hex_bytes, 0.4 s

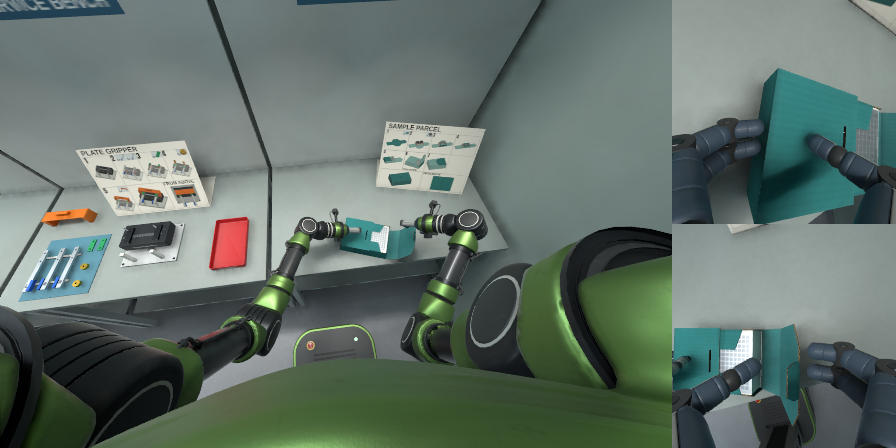R 300 758 418, -11 91 40, 98 17 -12, 44, tips 0 -31 130, 12 31 131, -12 30 131. L 52 849 450, 41 82 40, 91 -38 -15, 43, tips 0 32 129, 12 -27 130, -12 -30 131. Base. Camera 892, 0 87 50, 100 0 0

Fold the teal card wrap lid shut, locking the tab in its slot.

8BC98084A8038158DBA64800800800800800800800800800801804804800800800ABC800800800800800800800800800800800800
